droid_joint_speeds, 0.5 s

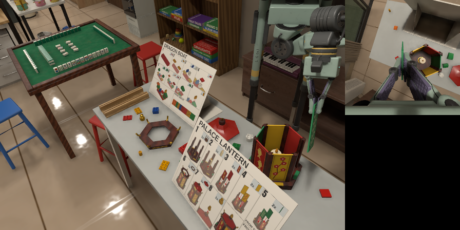R joints -60 113 65 90 84 96 -19, 790 94 354, 42 7 -90, -25 -95 -19, 3. Torso joints 600. Base. Camera 1486 -38 891, -68 -33 -65, -35 93 -11

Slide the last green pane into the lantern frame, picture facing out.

[0.49, 0.05, 0.29, -0.81, -0.36, 0.58, 0.30, 1.00, 0.000, 0.000, 0.000, 0.000]
